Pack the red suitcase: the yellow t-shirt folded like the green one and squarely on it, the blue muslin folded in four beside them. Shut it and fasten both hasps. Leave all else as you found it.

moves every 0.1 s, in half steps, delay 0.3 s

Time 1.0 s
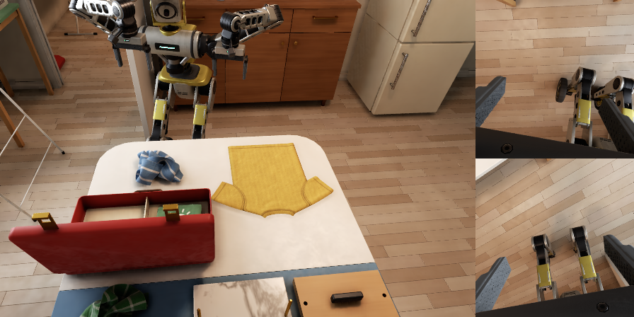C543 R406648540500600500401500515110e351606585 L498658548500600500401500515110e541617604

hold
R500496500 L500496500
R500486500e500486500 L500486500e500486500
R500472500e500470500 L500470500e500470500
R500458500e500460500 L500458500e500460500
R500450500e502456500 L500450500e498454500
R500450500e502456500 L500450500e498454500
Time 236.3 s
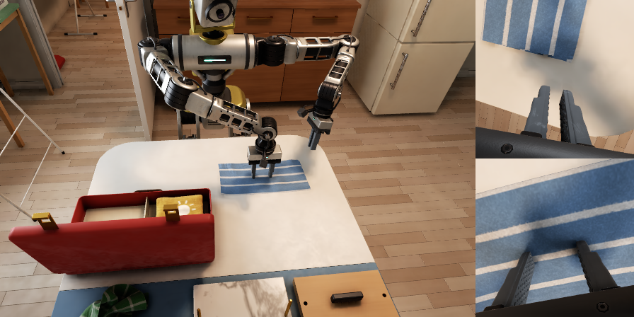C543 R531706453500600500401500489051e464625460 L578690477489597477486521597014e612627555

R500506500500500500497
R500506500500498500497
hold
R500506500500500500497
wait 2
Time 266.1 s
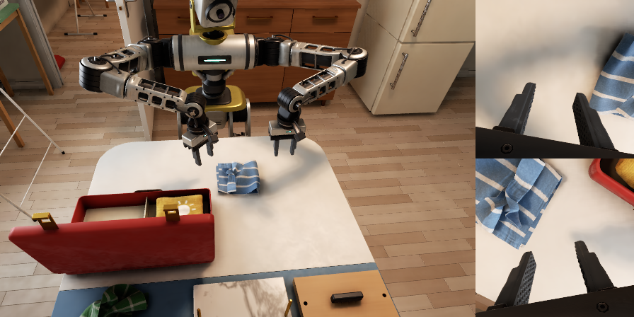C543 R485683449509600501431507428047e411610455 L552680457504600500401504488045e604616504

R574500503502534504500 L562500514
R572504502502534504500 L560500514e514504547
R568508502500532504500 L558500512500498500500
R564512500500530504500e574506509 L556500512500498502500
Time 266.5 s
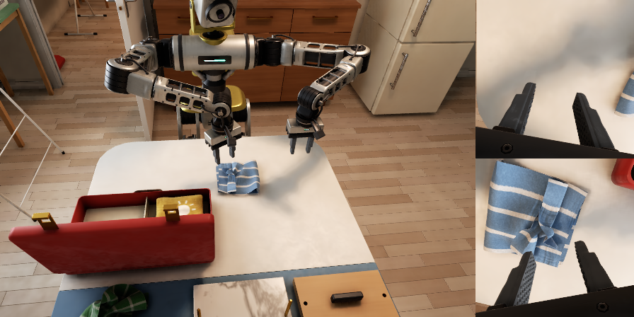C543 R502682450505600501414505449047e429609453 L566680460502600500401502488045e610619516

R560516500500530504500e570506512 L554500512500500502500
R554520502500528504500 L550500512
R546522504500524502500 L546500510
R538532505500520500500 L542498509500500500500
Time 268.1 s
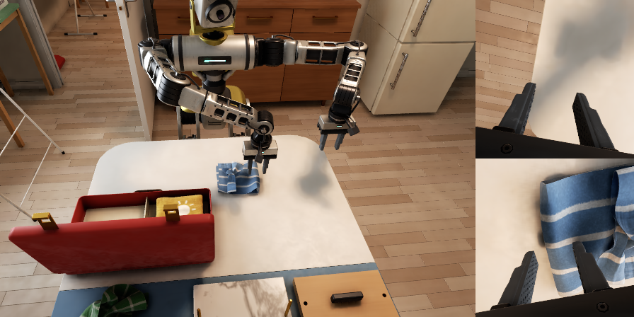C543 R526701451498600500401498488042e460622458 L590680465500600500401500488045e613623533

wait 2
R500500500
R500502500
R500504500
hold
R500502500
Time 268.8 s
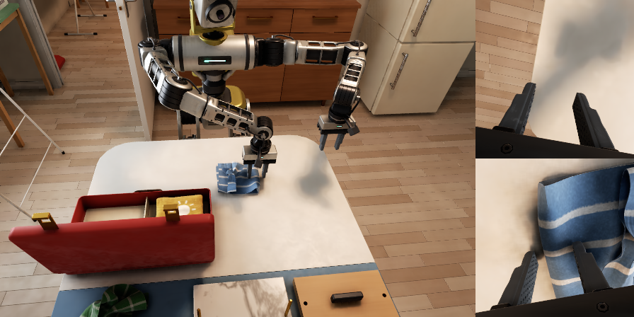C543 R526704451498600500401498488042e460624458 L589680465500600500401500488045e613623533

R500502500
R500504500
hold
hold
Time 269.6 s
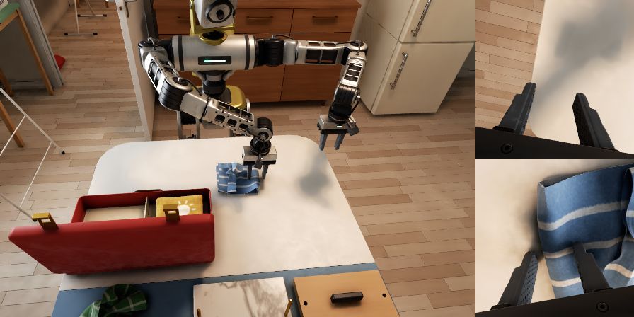C543 R526705451498600500401498488039e460625458 L589680465500600500401500488045e613623533

R494502498
R494504500500500500496
R494504500
R494504500502500500495
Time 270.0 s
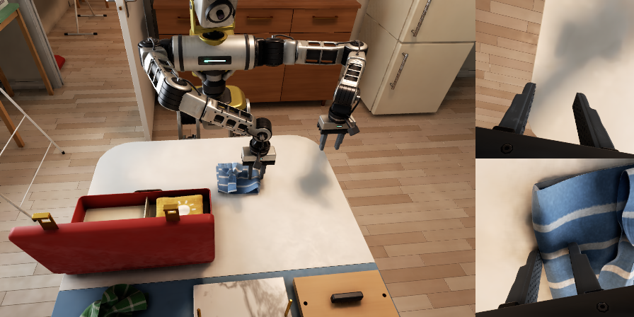C543 R525706451498600500401498488032e459625458 L589680465500600500401500488045e613623533

R492504500
R492506500500500502495
R494506498
R494506500500500500494
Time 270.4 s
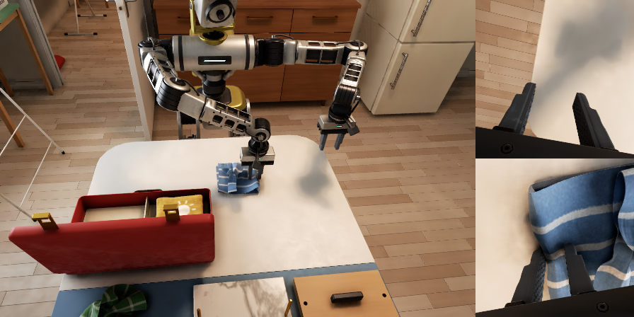C543 R524706451498600500401498488024e458625457 L589680465500600500401500488045e613623533

R492506500
R490506500500500500495
hold
R492506498500500502497
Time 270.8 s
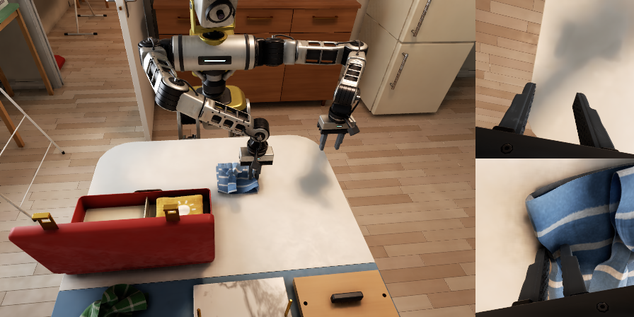C543 R523706451498600500401498488011e457624457 L589680465500600500401500488045e613623533

R492506498
hold
R496506500
R496506500
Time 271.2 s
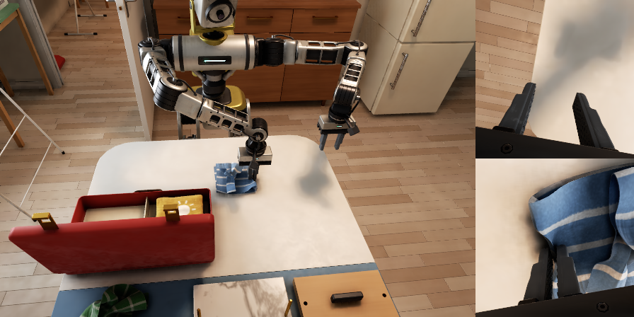C543 R522706451498600500401498488007e456624456 L589680465500600500401500488045e613623533

hold
hold
hold
hold
hold
hold
hold
hold
hold
hold
hold
hold
hold
hold
hold
hold
R498508500
hold
R498506500
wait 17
R498508500
hold
R498506500
hold
hold
hold
hold
hold
hold
hold
hold
hold
hold
hold
hold
hold
hold
R498494500502500498500
R496480500502500496500
R498466500500500496495
R498460500
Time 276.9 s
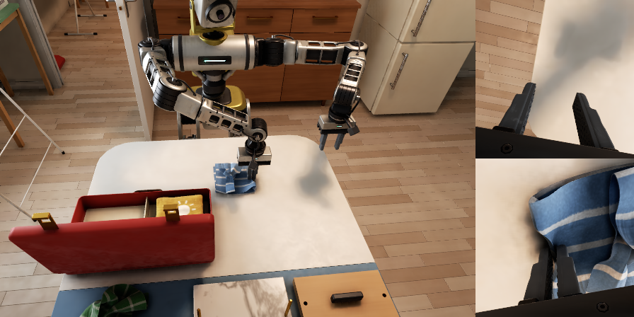C543 R521705450498600500401498488005e456624456 L589680465500600500401500488045e613623533

R496458500
R492456500
R490452498e484466499
R488450498
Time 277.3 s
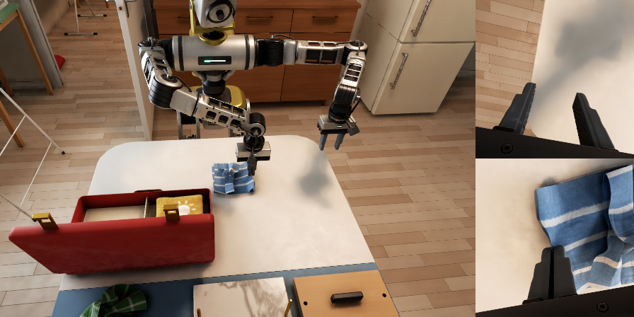C543 R521697450500600500401500488002e453619455 L589680465500600500401500488045e613623533

R484448497
R480450497
R480450499
R478450497
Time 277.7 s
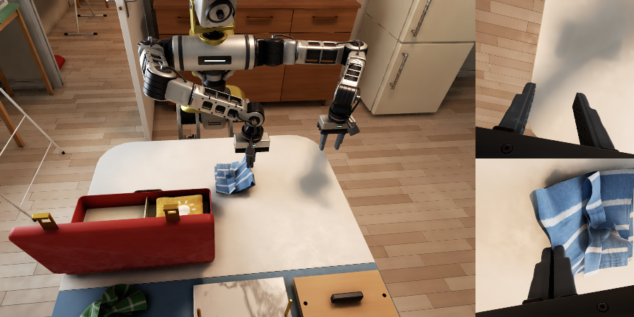C543 R518686450500600500401500488002e448612455 L589680465500600500401500488045e613623533

R476452497
R476454497e474470503
R476456497e476468505
R476460497
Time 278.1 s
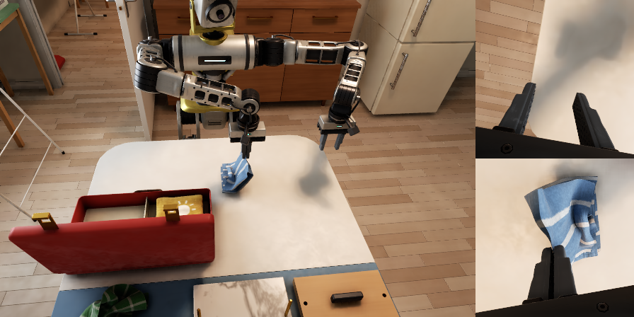C543 R514676450500600500401500488002e442607455 L589680465500600500401500488045e613623533

R476464497
R478466497
R480470497
R482476497
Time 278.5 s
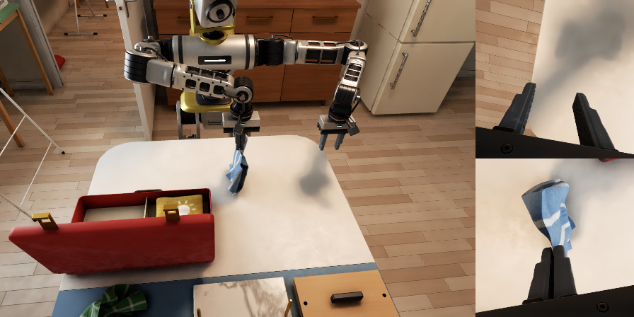C543 R508667449500600500401500488002e437601456 L589680465500600500401500488045e613623533

R488486500
hold
hold
hold
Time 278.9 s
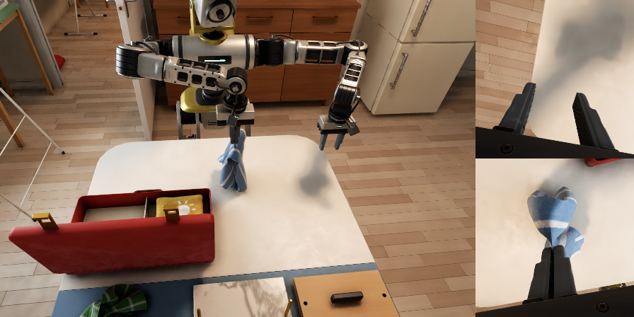C543 R504661448500600500401500488002e433599456 L589680465500600500401500488045e613623533

hold
hold
hold
hold
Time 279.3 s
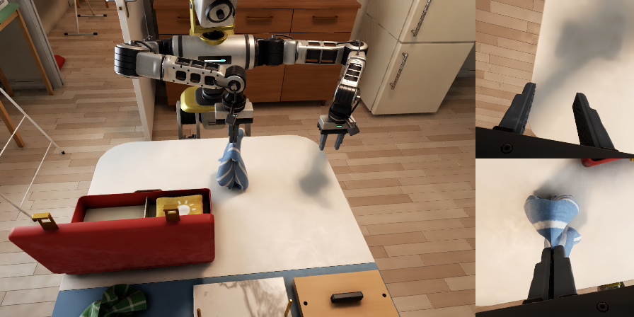C543 R504661449500600500401500488002e433599456 L589680465500600500401500488045e613623533

hold
hold
hold
hold
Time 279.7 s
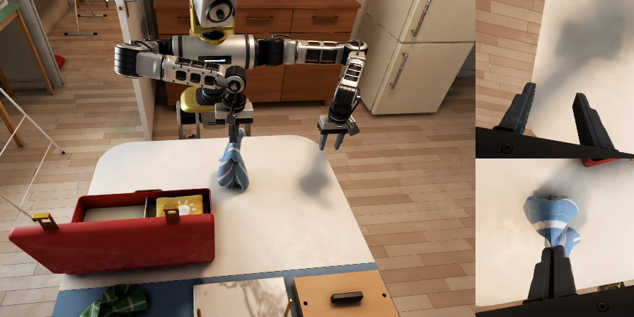C543 R504661449500600500401500488002e433599456 L589680465500600500401500488045e613623533

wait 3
R500496500 L500496500
R500484500e500484500 L500484500e500484500
R500470498e500468500 L500470500e500466500
R500458498e500458500 L500458500e500458500
R500450500e500454502 L500450500e500458500
R500450502e500456502 L500452500e500458500
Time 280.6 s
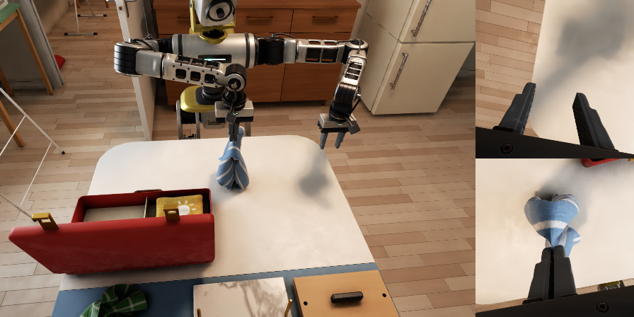C543 R504656448500600500401500488002e433595456 L589675465500600500401500488045e613619533

R500456502e500460500 L500458500e500460500
R500462500e500460500 L500460500e500460500
R500462498e500460500 L500462500e500460500
R500462500e500460500 L500462500e500460500
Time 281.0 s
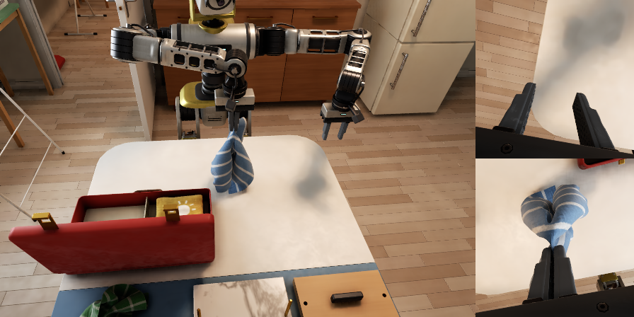C543 R504647449500600500401500488002e433586457 L589666465500600500401500488045e613610533

R500460500e500460500 L500460500e500460500
R500462500e500460500 L500460500e500460500
R500460500e500460500 L500460500e500460500
R500462500e500462500 L500462500e500460500
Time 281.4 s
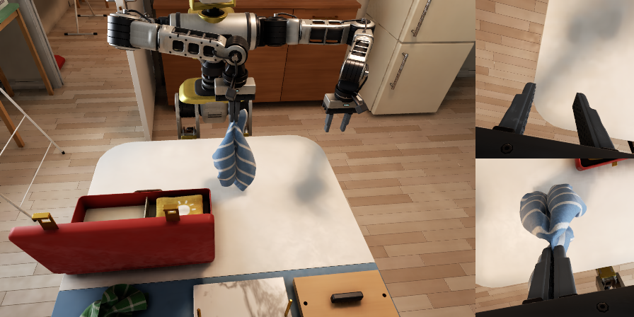C543 R504638448500600500401500488002e433577457 L589657465500600500401500488045e613601533

R500470500e500466498 L500470500e500464500
R500484500e500476498 L500484500e500474500
hold
hold
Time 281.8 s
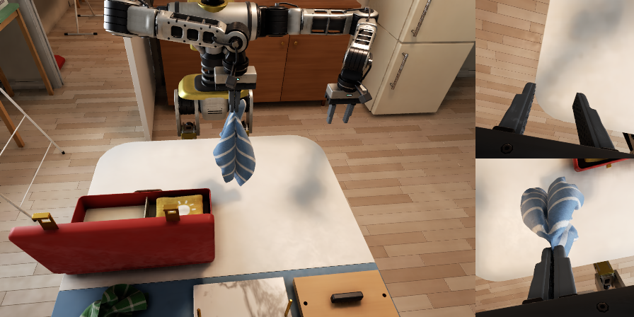C543 R504630448500600500401500488002e433568456 L589649465500600500401500488045e613593533

hold
hold
hold
hold
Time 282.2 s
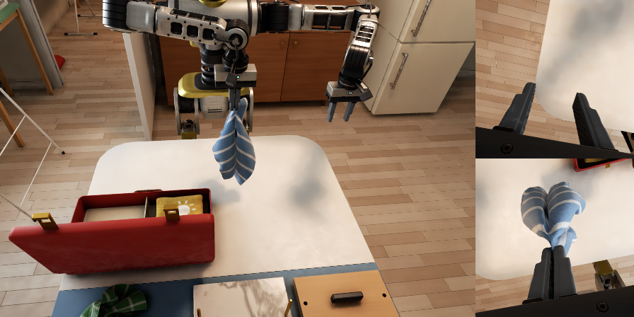C543 R504630448500600500401500488002e433567456 L589649465500600500401500488045e613592533

hold
hold
hold
hold
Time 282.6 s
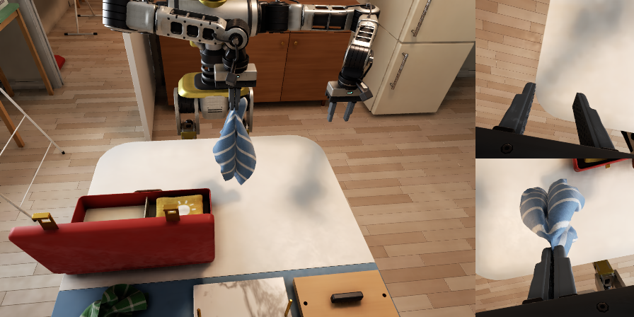C543 R504630448500600500401500488002e433567456 L589649465500600500401500488045e613592533

hold
hold
hold
hold
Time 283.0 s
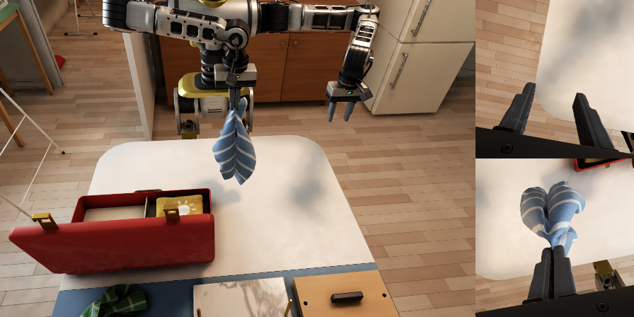C543 R504630448500600500401500488002e433567456 L589649465500600500401500488045e613592533

hold
hold
R500500500500502500500
R500500500500506500500 L492502498498508502500
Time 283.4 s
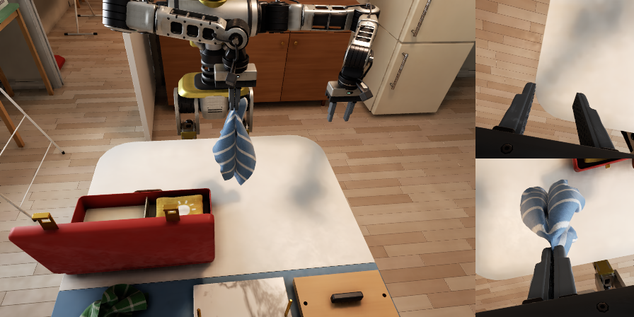C543 R504630448500600500401500488002e433567456 L589649465500600500401500488045e613592533

R498500498500508500500 L486504498498516506504
R498500498500510500500 L482506499498520506500
R498500498500512500500 L480506497498520506500
R498498498500514500500 L478506497496522508500
R496498498500514500500 L478506497496524508505
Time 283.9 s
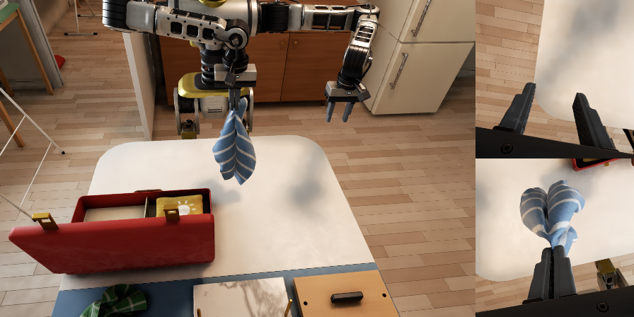C543 R504630448500600500400500492002e433567456 L587649465497600499400497496049e613592533

R496500498500514500500 L478508497496526508500
R498500498500514500500 L478508497496526508500
R498500498500516500500 L478506497496526510500
R498500498500516500500 L476506497496528510505
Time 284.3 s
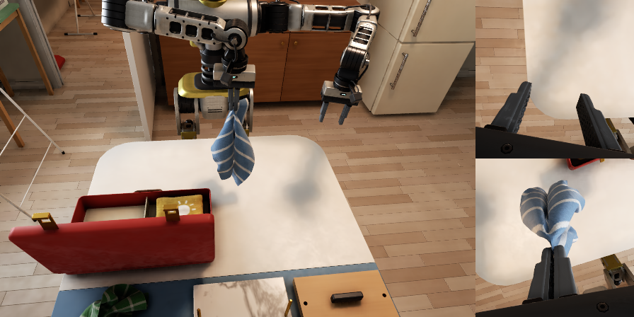C543 R503629448500600500400500503002e432567456 L583651464492600497401492513054e613592533

R496500498500516500500 L476508497496530510500
R496500498500518500500 L476508497496530510500
R496498498500518500500 L476508497490528512500
R498498498500518500500 L476508497486526514503
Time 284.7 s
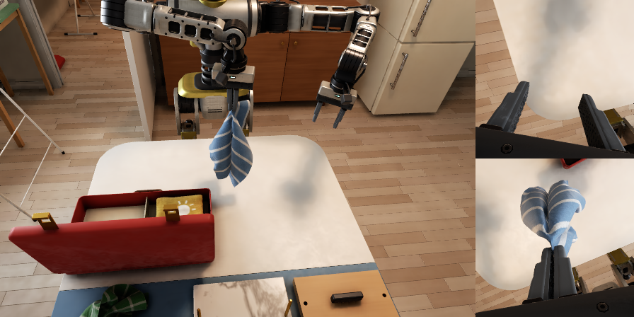C543 R503630447500600500401500516002e432566457 L577653464483598497408485537059e613592532

R498500498500518500500 L478508499481522515500
R496500498500520500500 L478508499477520515500
R496500498500520500500 L478508499475522517500
R496500498500520500500e500490504 L480508499475522517503
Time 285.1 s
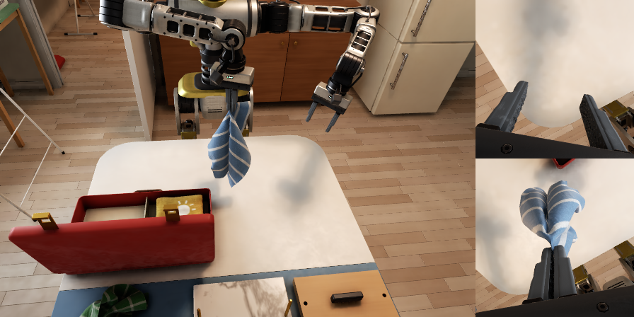C543 R502629447500600500404500529002e431566457 L572654463472596491419482556062e613594535

R496500496500520500500 L480508499477522517500
R498500496500520500500 L480508499477522517500
R496500496500520500500 L480510501475522519500
R496500498500520500500 L480508501475522519503
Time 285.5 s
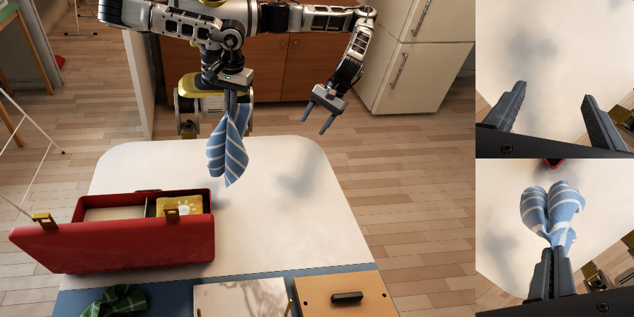C543 R501629446500600501410500544002e431564457 L567656463458589480432484572065e614595541

R496498498500518500500 L478508499475522517500
R496500498498518500500 L476508499475524517500
R496500496498520500500 L474508499475524517500
R498500498500520500500 L472506497475522519503
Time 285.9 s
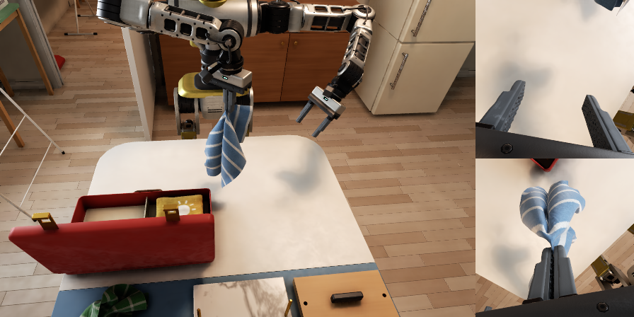C543 R501629446500600501418500557002e430564458 L562658463443577473447490584068e613596544

R498498498500520500500 L468508497479516523500
R496500496500520500500 L466508497483508525500
R496500496500518500500 L462508495485504530500
R496500498500516500500 L460508493487502530500
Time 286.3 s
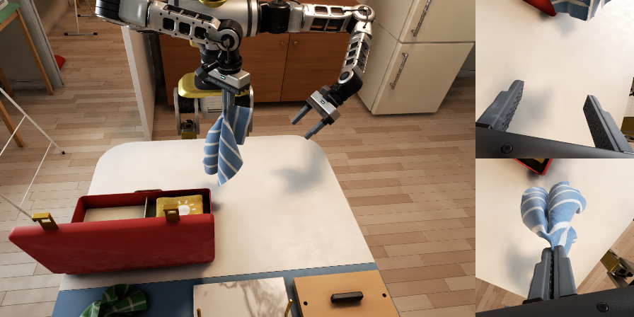C543 R500629445500600500427500568002e430563458 L556660463428563471461498592071e613597542

R498500498500512500500 L468506493489500522500
R498500500500508500500e498500500 L480502495494500514503e498516492
R498498500500506500500e502492504 L486500498496500510500e498522502
R500500500500506500500 L486502500498500508500e496524502
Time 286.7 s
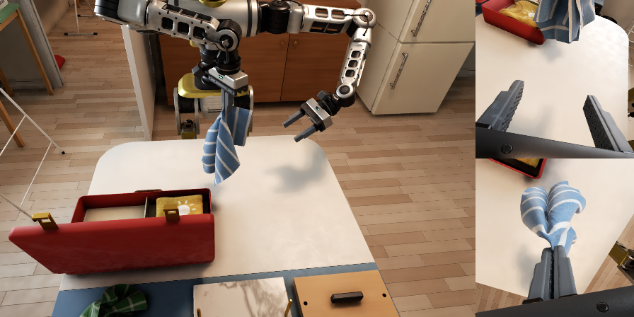C543 R499629444500600500435500576002e429562458 L549662461417546468463499593071e613598537

R500500500500504500500 L484502499498500508500e496526502
R500500498500504500500 L486502498496500510500e496530504
R498500498500506500500 L488504498496500510500e496534512
R498500498500510500500 L480504495493498518500e492548512
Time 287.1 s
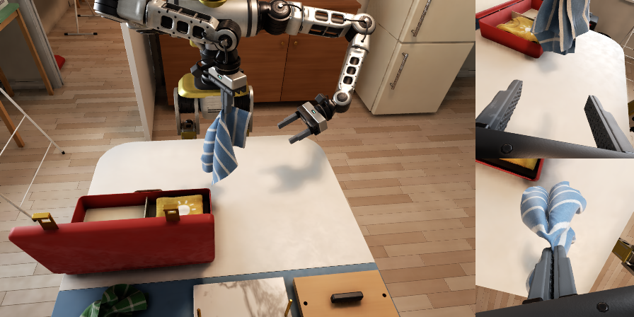C543 R499629444500600500439500579002e429561459 L546662461414539466463500593074e613603537

R498500498500514500500 L470504493491498526500e484568509
R498500498500516500500 L468504493489500528500e480574509
R498498498500516500500 L474502495489500526500e476570509
R496498498500514500500 L478500493489500526500e474566509
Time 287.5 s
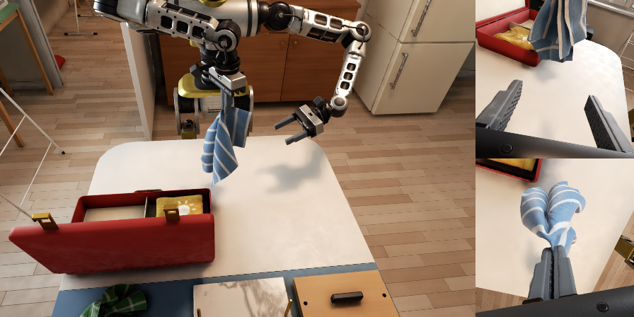C543 R499629444500600500444500583002e429561459 L542663460411527465463499593074e611614539

R496500498500514500500 L482500493491498524500e472560507
R498502498500512500500 L484500493491498522500e470556505
R498500500500512500500 L488500496491500522500e470552503
R498500500500512500500 L488500496491500520500e468550503
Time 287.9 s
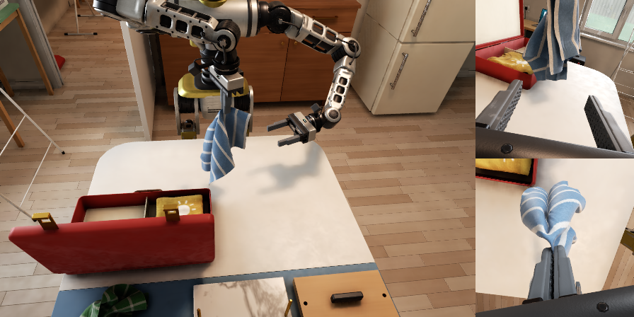C543 R498629443500600500453500589002e429560459 L536663459407506463463500593074e605629541

R498500498500510500500 L490500496493500518500e468546503
R498498498500506500500 L494500498496500510500e478528501
hold
R500500500 L500500500500500500500
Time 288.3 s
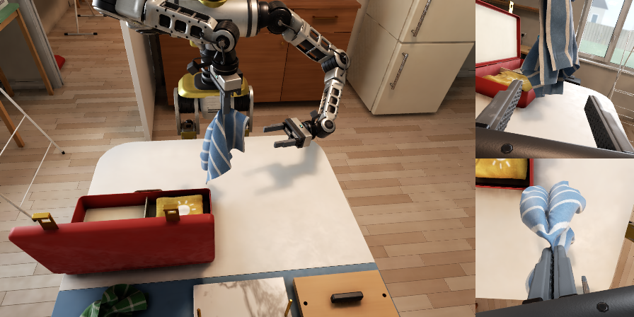C543 R498629443500600500462500592002e429560460 L533663457408489463463500593074e598640542

hold
hold
hold
hold
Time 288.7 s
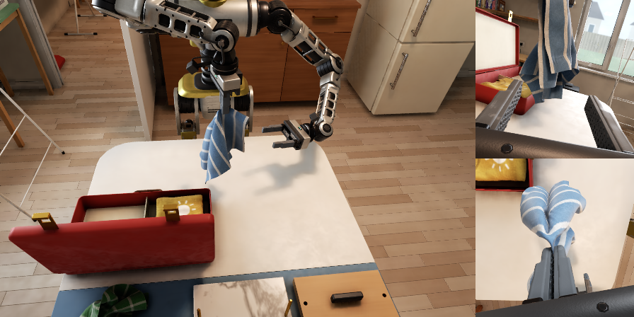C543 R497629443500600500463500593002e429560460 L533663457408486463463500593074e597641542

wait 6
L490504492500504500494e488516492
L483508483500506500483e477530483
L475512477500508500500e469536477
L473514475500508500490e465534471
L471514475500510500500e463534467
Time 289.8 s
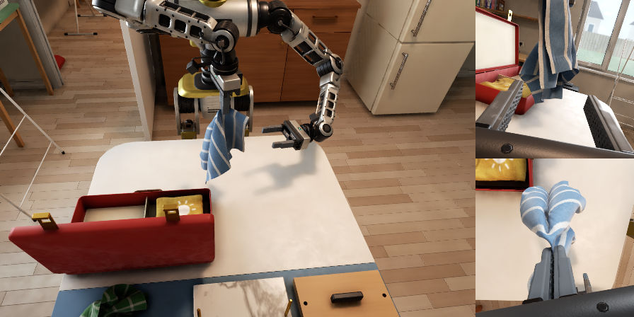C543 R498629443500600500463500593002e429560460 L531664456407486465465500594057e595644540

L471514475500510500493e463532467
L473514477500508500500e465528471
L479510481500506500500e467520477
L488506490e480512487
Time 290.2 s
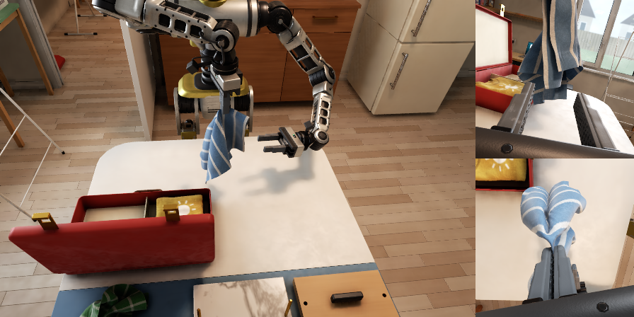C543 R497629443500600500463500593002e429560460 L525667450405486472472500596040e587652533

hold
hold
hold
L474494501
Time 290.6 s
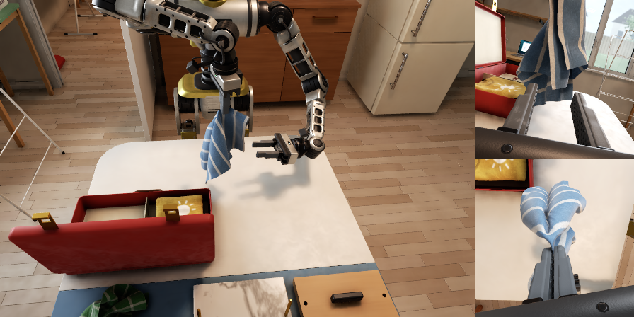C543 R497629443500600500463500593002e429560460 L522669447404486475475500597040e582655530

L450488502
L446488498
L456492491498500500496
L466494491
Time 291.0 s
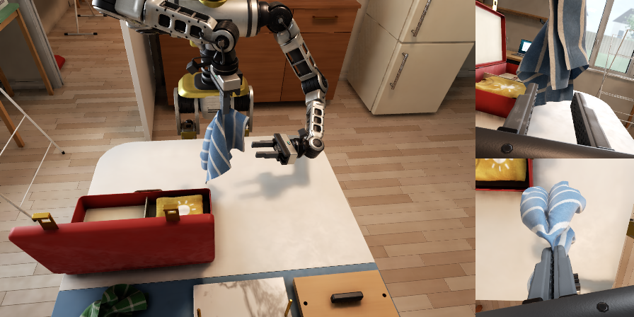C543 R498629443500600500463500593002e429560460 L518668448404486475475500597040e581656530

L476496493
L486498498
hold
hold
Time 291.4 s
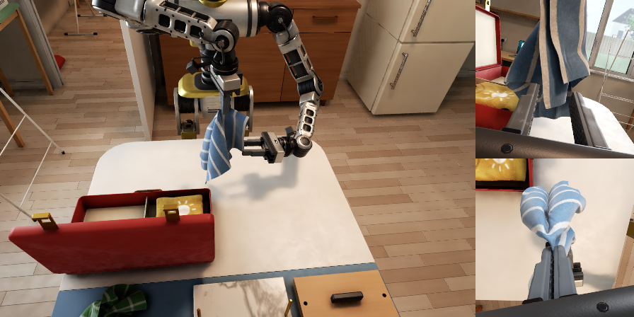C543 R497629443500600500463500593002e429560460 L509666446404486475475500597036e578657528

L502500500500500498482
hold
hold
hold
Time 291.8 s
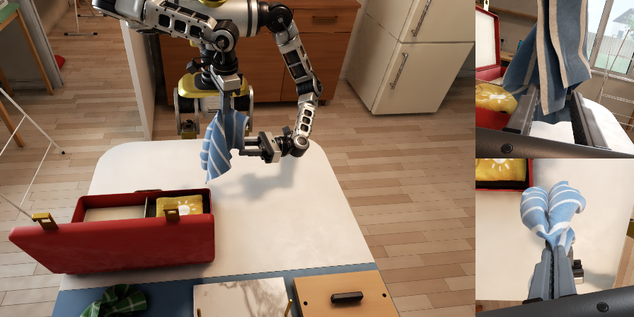C543 R497629443500600500463500593002e429560460 L508666446404486475475500597032e578657528

L500500498500500500491
L500500498500500500491
L500500500500500500495
hold
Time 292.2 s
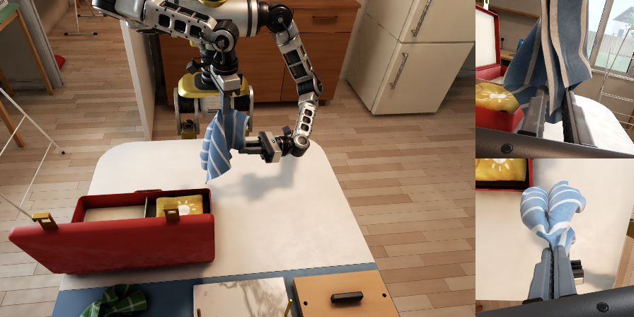C543 R497629443500600500463500593002e429560460 L508666446404486475475501597008e578657528

hold
hold
hold
hold
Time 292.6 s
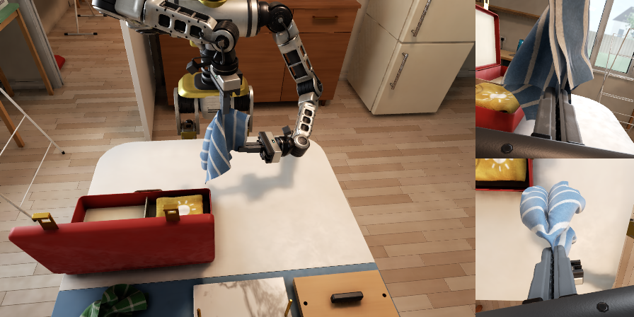C543 R497629443500600500463500593002e429560460 L508666446404486475475501597002e578657528

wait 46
R500504500 L514496500502500494500
R500506502500498500500 L528492499502500486500e536476503
R500508502500496502500 L538488499503498482500e546466504
R498510502500496500500 L540486499503498480500
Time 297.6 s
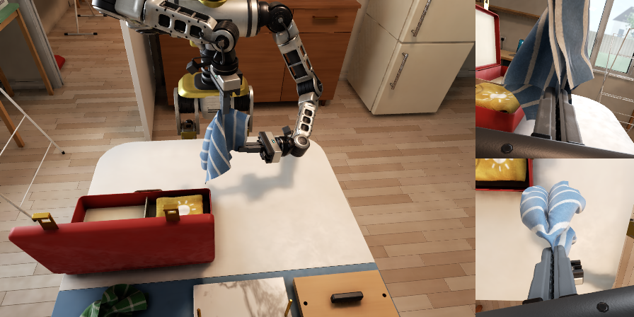C543 R497629443500600500463500593002e429560460 L509666446404488475475500597002e579657528

R498512502500496500500 L540484499505498478500
R498512502500496500500 L540484499505498476500
R498512500500496500500 L538482499503498474500
R498512500500496500500 L536480499503498474500
